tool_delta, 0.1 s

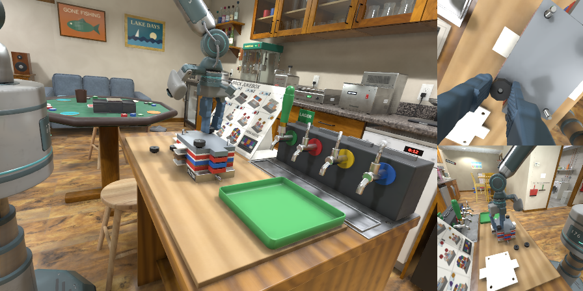R -21 176 716, 0 100 0, -72 0 -69, 28. Camera 295, 3 30 95, 99 -10 0

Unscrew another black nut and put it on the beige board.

R506499501500501443473
